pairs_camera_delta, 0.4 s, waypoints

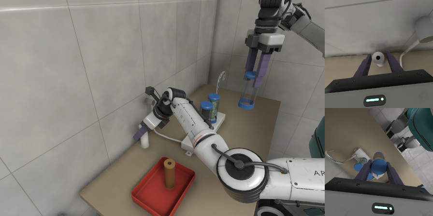R 328 -101 646, 3 85 53, 11 52 -85, 54. L -89 105 748, -50 53 69, 51 -47 73, 56. Base. Camera 549, -2 -85 -53

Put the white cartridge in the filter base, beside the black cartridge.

R: position x=+0 y=+0 z=+0 grip=-9 | L: position x=+0 y=+0 z=+0 rotation rx=+0.1 ry=+0.0 rz=+0.0 grip=-32
